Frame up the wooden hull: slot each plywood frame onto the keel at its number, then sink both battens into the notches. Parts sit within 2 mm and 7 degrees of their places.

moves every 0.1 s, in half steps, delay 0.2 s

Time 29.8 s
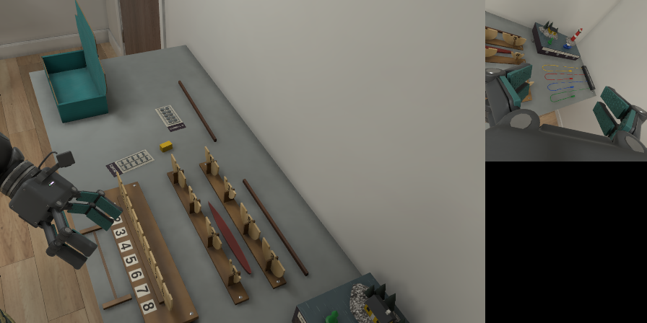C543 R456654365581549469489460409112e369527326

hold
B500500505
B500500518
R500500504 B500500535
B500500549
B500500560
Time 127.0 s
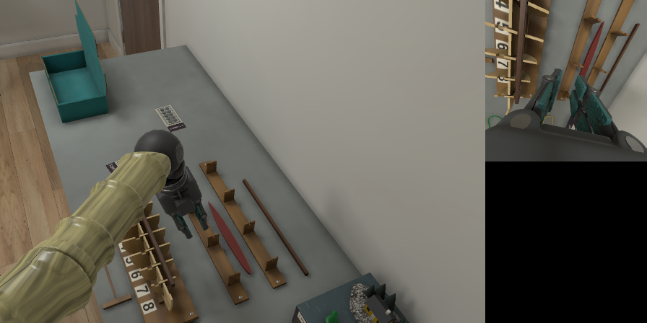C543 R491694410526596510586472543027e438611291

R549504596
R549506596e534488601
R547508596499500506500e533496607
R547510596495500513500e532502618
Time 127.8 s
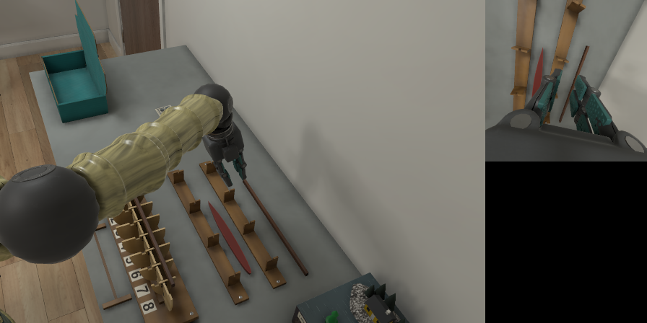C543 R512696452521597509587477543027e453604338

R535536575492500523500
R526540558494500517500
R515536531
R505528512498500502500
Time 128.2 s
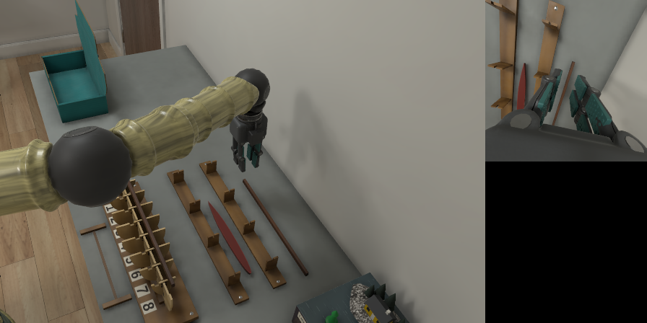C543 R521703470502600501590498544027e457614369

R500514500
R500504500
R500500500
hold
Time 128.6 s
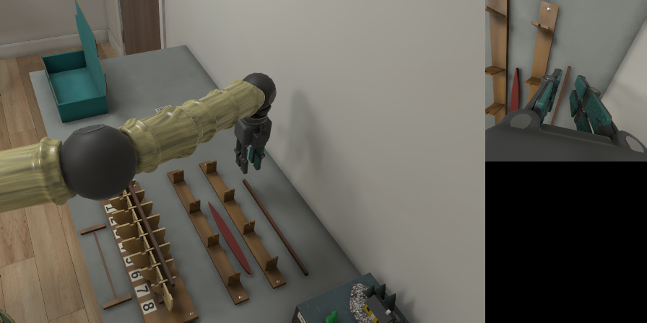C543 R522708473499600499590502544027e457620377

hold
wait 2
R505514489
R512530477
R521550464500500498500
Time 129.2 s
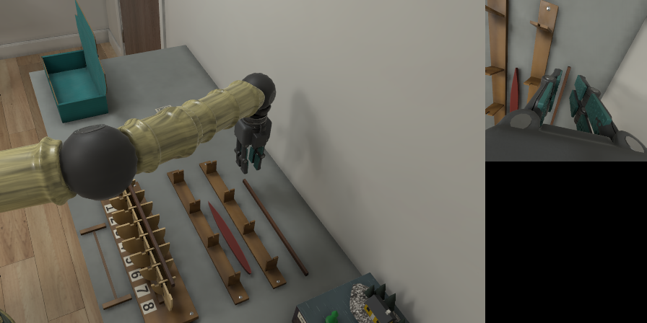C543 R522708473499600499590501544027e457620377

R524562461
R515560470
R507548485
R502532496
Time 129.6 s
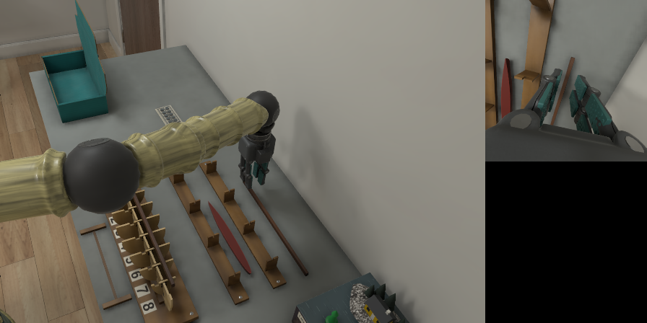C543 R526719466500600499590501544027e458625374

R498522500
R498510500
hold
hold
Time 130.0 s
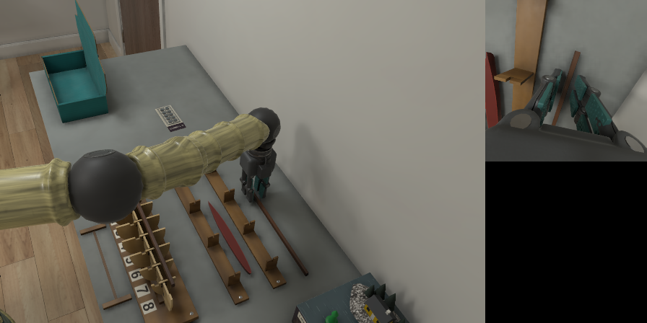C543 R527727464500600499590501544027e459630374

R500498502
hold
hold
hold
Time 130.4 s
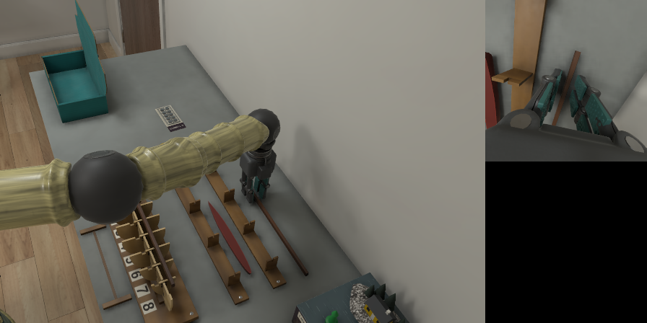C543 R528727464500600499590500544027e459630374

R498500502
R499500506500500500474
hold
hold
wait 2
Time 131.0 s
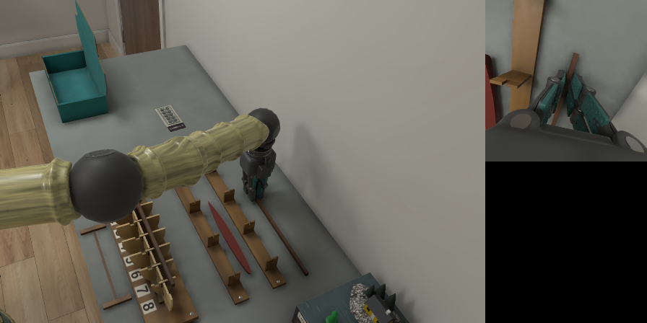C543 R527728465500600499590501544008e459630375

hold
R500480500
R500458500
R498430500
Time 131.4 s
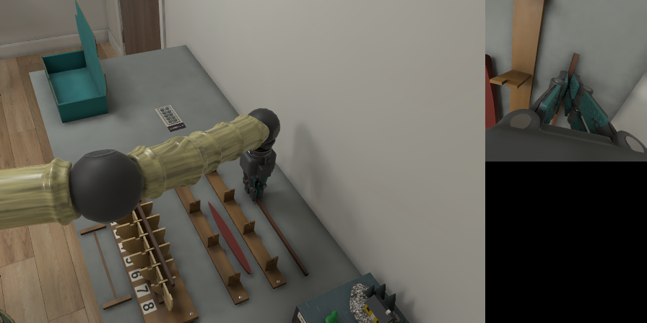C543 R527727465500600499590501544007e459630374

R494410499
R480402496
R461408490
R438430480
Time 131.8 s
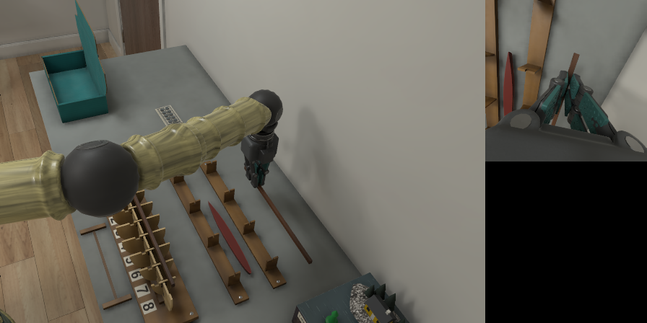C543 R527711464500600500590500544007e458623372

R419454474
R407476471
R401490469
R399498470
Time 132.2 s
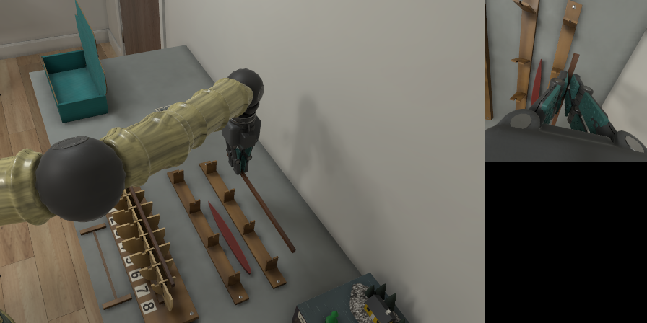C543 R512698460501600500590499544007e456611359

R398500468
R398502468
R400502467
R401500469
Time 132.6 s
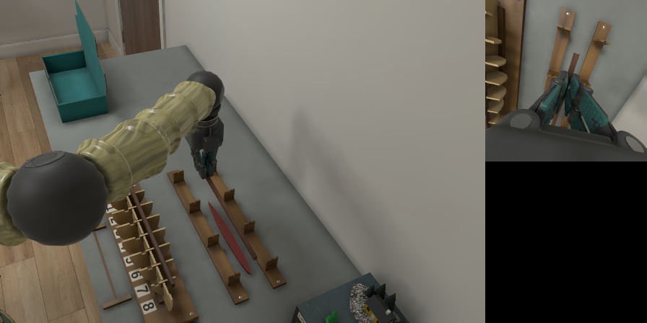C543 R490697453501600499590499544007e454604345

R399500470
R401502469
R405502471
R419502476
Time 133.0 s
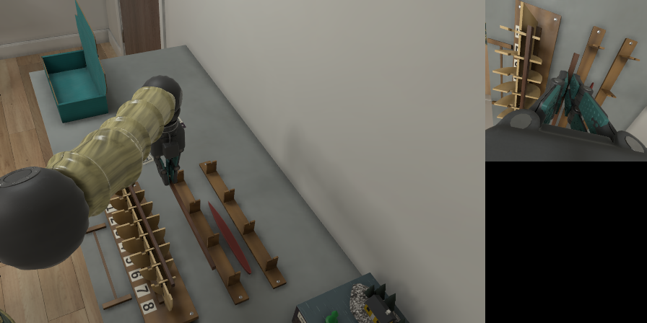C543 R469697446501600499590499544007e451601334

R436504480
R448508483
R456508486
R461510488
